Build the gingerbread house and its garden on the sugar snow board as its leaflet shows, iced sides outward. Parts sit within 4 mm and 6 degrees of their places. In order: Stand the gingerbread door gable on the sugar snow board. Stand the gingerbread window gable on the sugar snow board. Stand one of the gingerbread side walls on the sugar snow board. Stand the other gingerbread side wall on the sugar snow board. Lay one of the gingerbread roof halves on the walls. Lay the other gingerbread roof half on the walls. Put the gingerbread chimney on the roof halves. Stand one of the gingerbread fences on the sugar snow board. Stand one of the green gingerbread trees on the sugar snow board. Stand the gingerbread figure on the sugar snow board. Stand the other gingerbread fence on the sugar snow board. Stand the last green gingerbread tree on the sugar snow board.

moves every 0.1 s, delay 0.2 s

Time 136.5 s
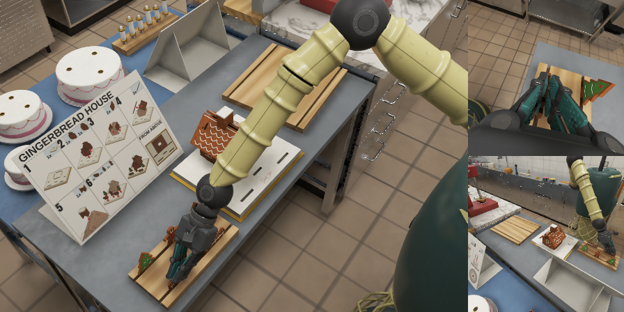C549 R464752378460576449421500562007e562625450

R511459514503500502500
R520465524504500503500
R529476537506500505500
R536487546508500506500
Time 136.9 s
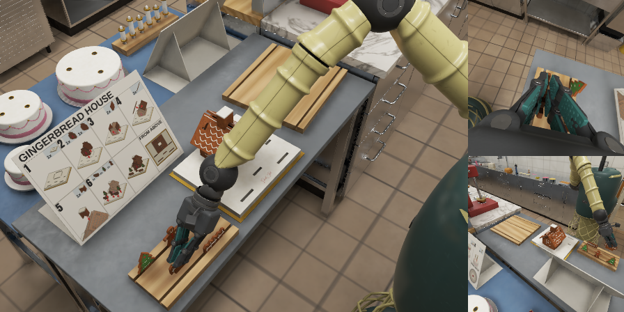C549 R467737383458577452422496562007e570613448

R540495551508500507500
R541501551508501507500
R541506552509501507500
R540509551509500506500
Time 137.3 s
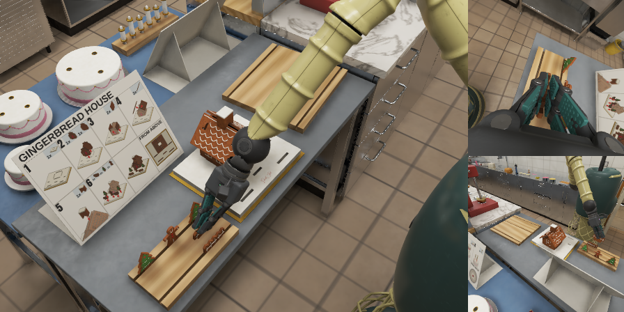C549 R482732403450577460423482561007e586602460

R539513550509500506500
R538518550509501506500e532507538
R535523545507501505500e526514537
R529527536505500503500
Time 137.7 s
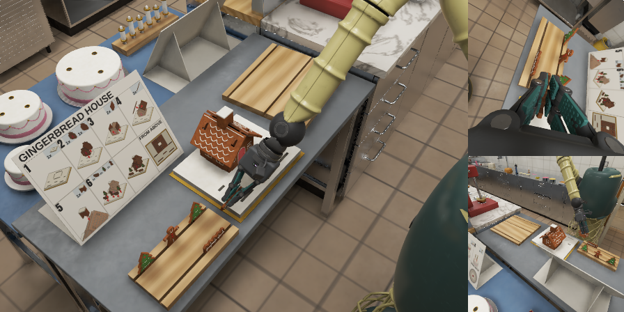C549 R499736425441575470427466559007e601602479

R518526524503500501500
R508522512
R503513503
R501505500
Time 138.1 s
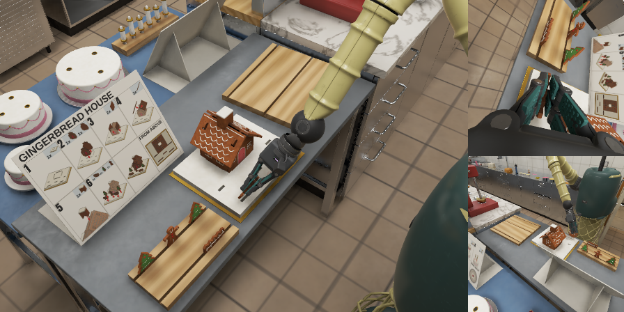C549 R509746438438574475428459557007e610610494

hold
hold
hold
R499501500
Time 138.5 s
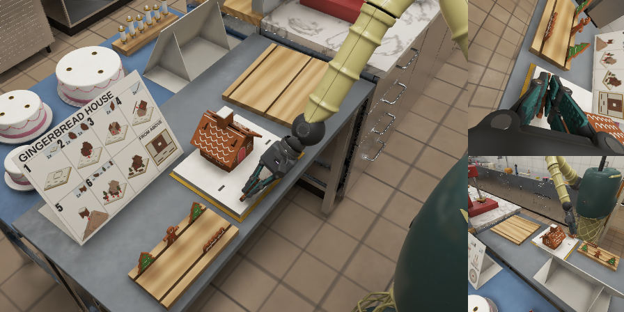C549 R510749439438574475428460557007e609612496

R500503500500500501500
R500505500
R500506500
R500506500
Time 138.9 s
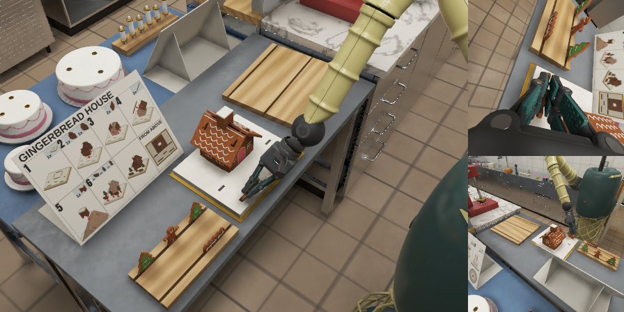C549 R510749439438574475429459557007e609613497

R500504499
R499502499
R498501499498499501500
R498501500497498503500
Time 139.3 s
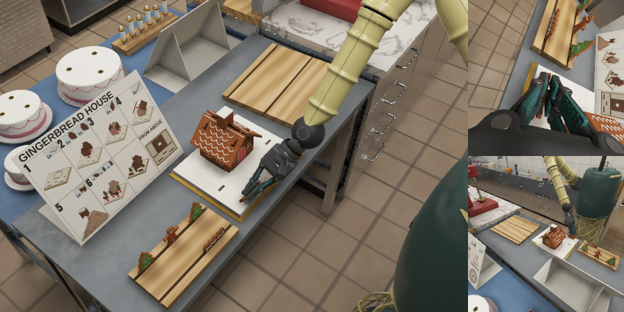C549 R510751439438574475429459557007e608615498

R500501501496498503500
R502501502496498503500
R502501500
R502501500498500500500
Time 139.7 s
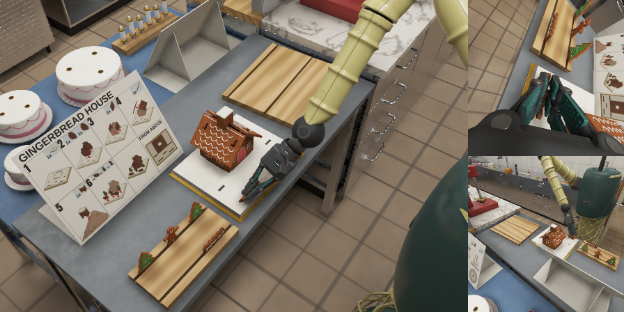C549 R510752439436571470429459557007e611621504

R501501500497500497500
R499501501496500494500
R498500502494500492500
R497500502493500492500
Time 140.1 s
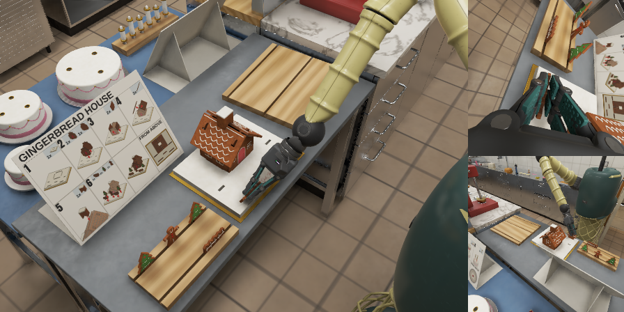C549 R510752439438571466427464558007e613624507

R496501503493500492500
R496501503493500491500
R496500503494500492500
R496501502494500492500
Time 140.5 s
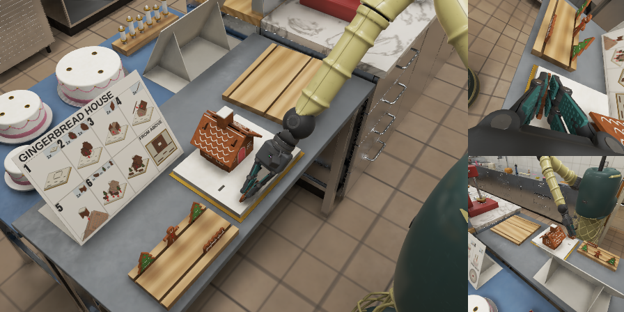C549 R509752441446574460424477561007e612623506

R497502503494500493500
R497503503494500493500
R497504502495500494500
R497504502496500495500
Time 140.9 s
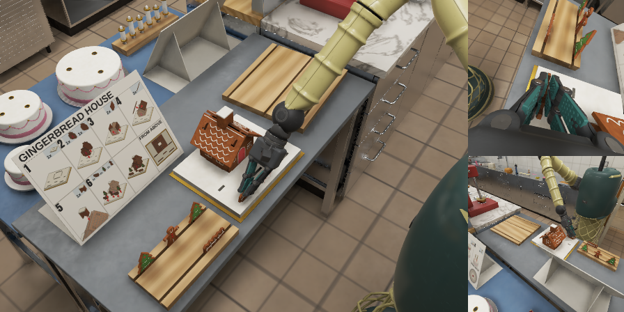C549 R507753442456576452422494562007e608622503

R498504502
R499503501
R499502500
hold
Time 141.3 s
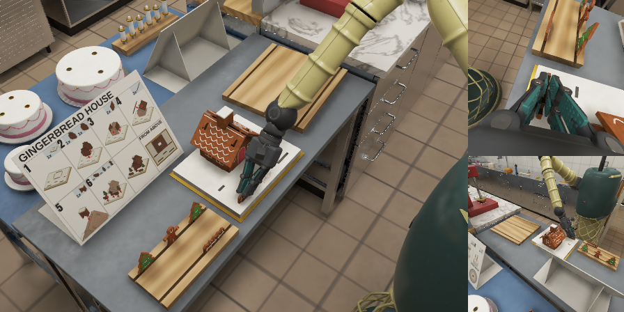C549 R507754442459576449422500562007e606623503

hold
hold
R500500500500500500500
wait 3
R500500500500500500517
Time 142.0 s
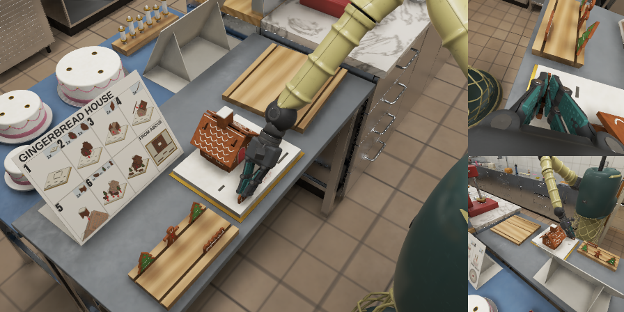C549 R506755442460576449422500562007e606623503

hold
hold
hold
hold
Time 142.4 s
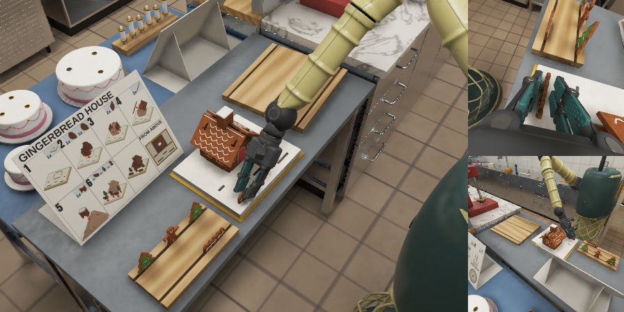C549 R507755442460576449422500562024e606623503

hold
R502496503
R505490507
R510480512
R514471516501500500500
R514461517
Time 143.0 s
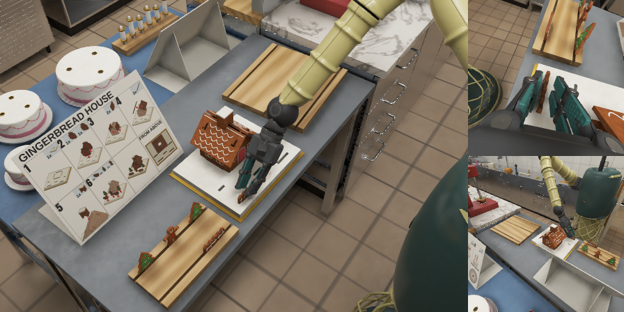C549 R508752444460576449422500562024e608622503

R511453513500500500500
R504447505
R498443497
R494441493e519465472
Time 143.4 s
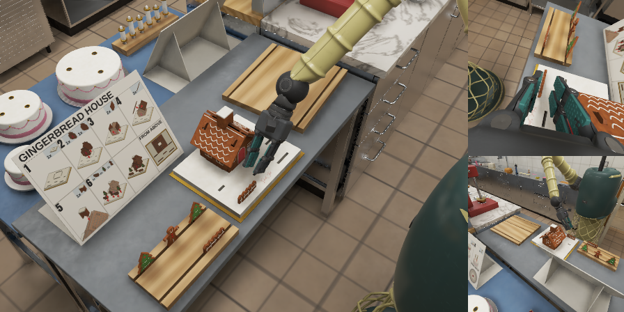C549 R513734451459576450422499563024e620609500

R494442492e518469473
R495447493e516473475
R495454494e514478478
R496466495e510486485
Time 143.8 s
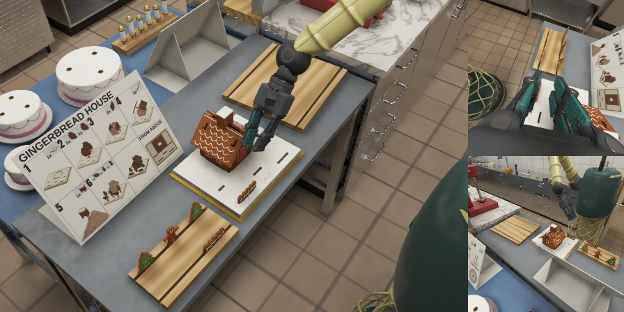C549 R511709448459576450422499563024e629594489

R497478497
R499489499
R499496500
hold
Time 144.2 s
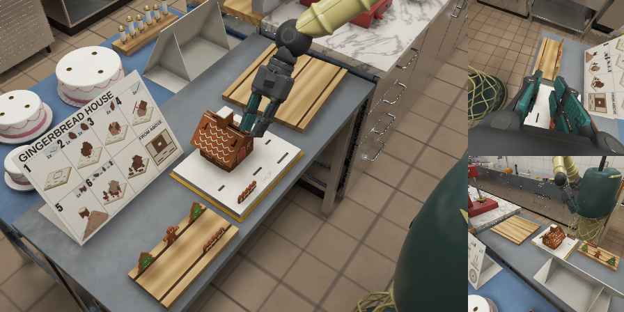C549 R510696447459576450422500563024e634587481

hold
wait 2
R499500499
R495498498500500502500
R490496496500500504500e497501500
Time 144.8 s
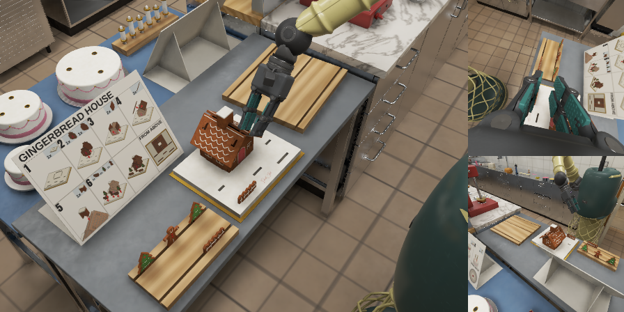C549 R510696447459576450422500563024e634587481

R485495494500501506500e495501499
R480493492500501507500e493502499
R476491491500501509500e492503500
R472489490500502511500e491503501
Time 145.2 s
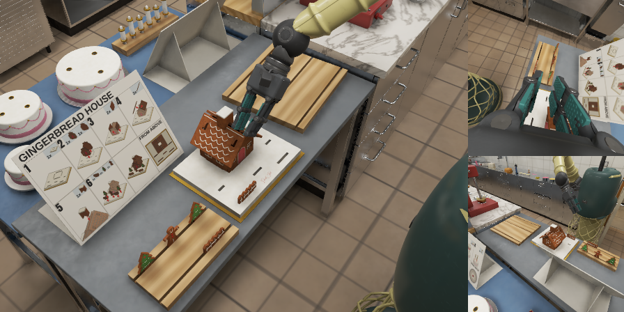C549 R505694445454573450423495563024e633587481

R469487489501503512500e489504501
R466486490501504513500e488505502
R464486490502505513500e487507502
R463487492503507513500e486508502
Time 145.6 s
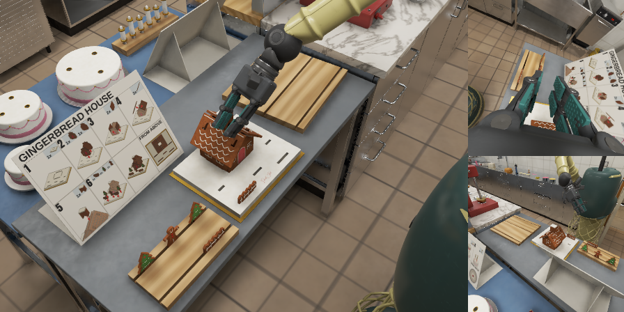C549 R492689440442565452426482565024e629588480

R464487493504508512500e485508502
R465488494505509511500e484509503
R467490494506509509500e483510504
R470495496507510506500
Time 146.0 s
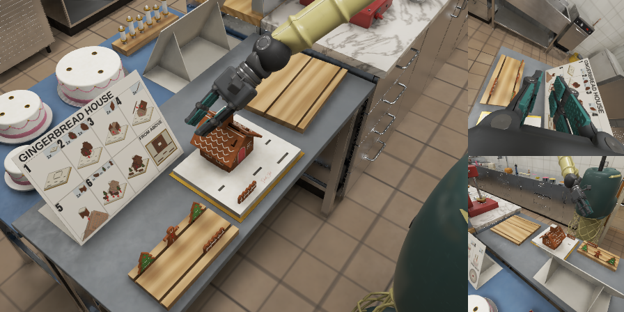C549 R477683437427556461437467571024e622591480

R474498497508511503500e482512504
R478502496509510501500e481513504
R484507494509509497500e481514504
R489510492509508493500e481515505
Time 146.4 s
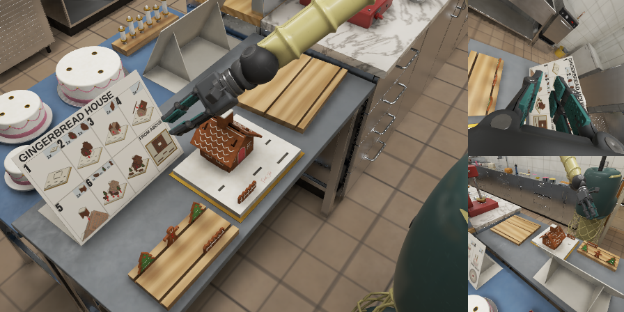C549 R464682435418554478451455575024e614594479

R495514491509507490500e481514502
R500517488509505487500e480513499
R502518489508504485500e479513497
R503517493507504483500e479512497
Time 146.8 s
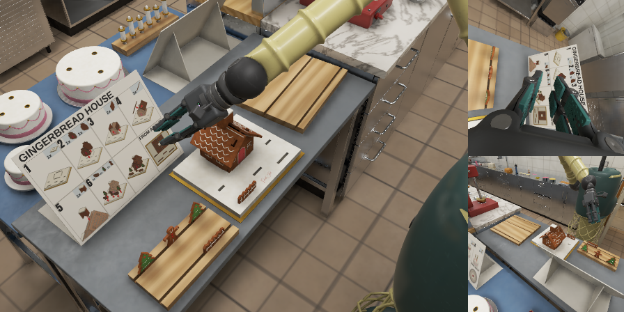C549 R461688431426567496452451573024e604601479

R503515499507503481500e478513496
R503511503506503481500e479514496
R503509503504502481500e480515497
R505507501502500482500
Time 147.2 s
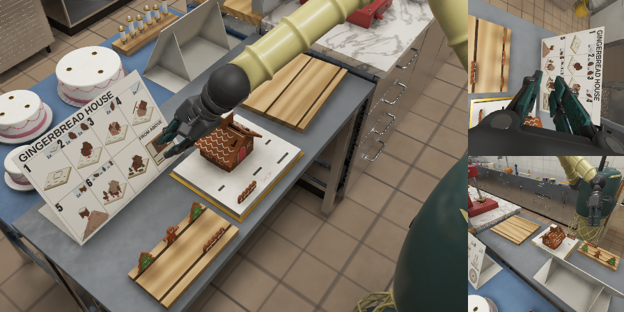C549 R462694430443582506444456570024e597605478

R507506499501499482500
R509504496500498482500
R510503493499497483500
R509501492498496485500
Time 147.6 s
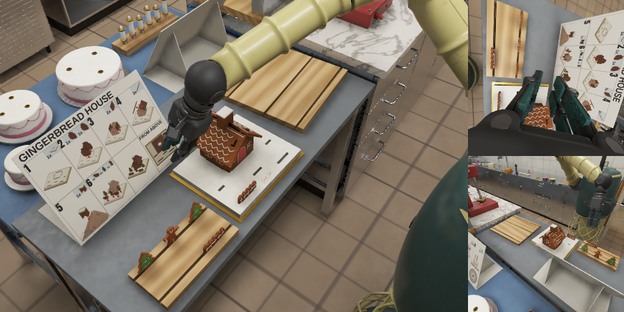C549 R465697430467594509434470569024e589611477

R509500492497496487500e488508495
R509499493497496488500
R508498493497496490500
R506498494498497492500
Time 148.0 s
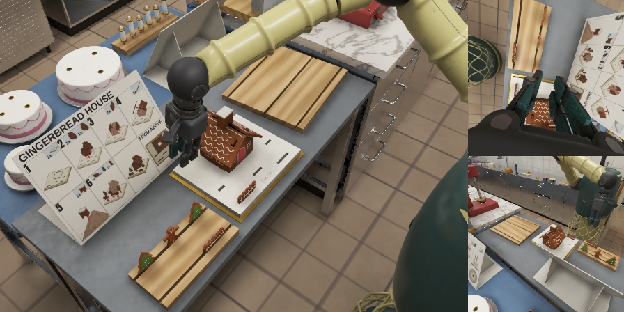C549 R470697426489599504425490565024e582616475

R505499496498498494500
R503499497499498496500
R501499498499499498500
hold
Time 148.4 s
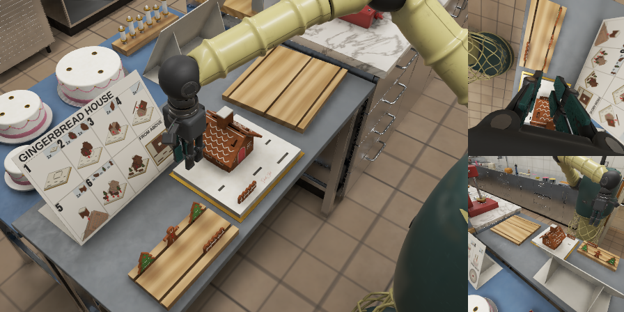C549 R472697424498600501422498562024e580618475

hold
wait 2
R501505500
R501513500
R500526500e495507501
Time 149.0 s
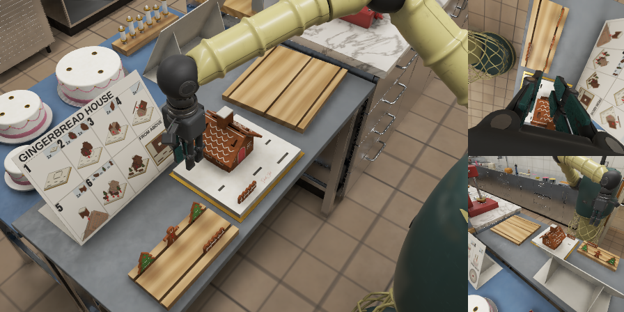C549 R472696424499600500421499562024e580619475

R500537500500500499500e492511501
R500548500
R500555501
R501553500
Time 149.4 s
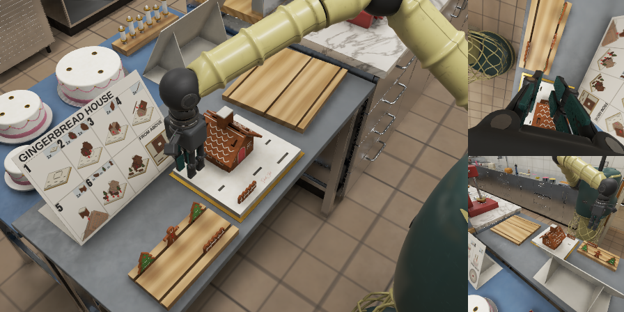C549 R472707424500600500421500562024e578622475

R501546500
R501534499
R500523500
R500510500
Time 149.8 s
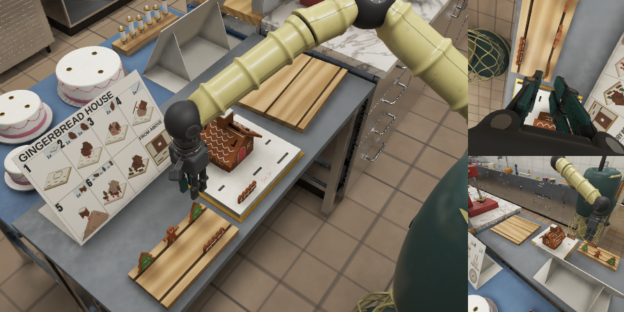C549 R472729424500600500421500562024e573632478

R500503500
Re500497498
hold
hold
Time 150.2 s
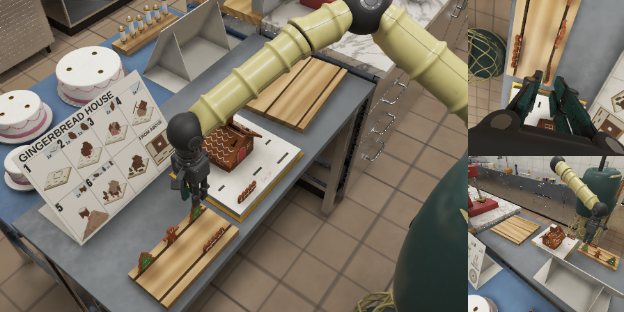C549 R472735424500600500421500562024e571635478

hold
hold
R500504500
R499510500
R499521500
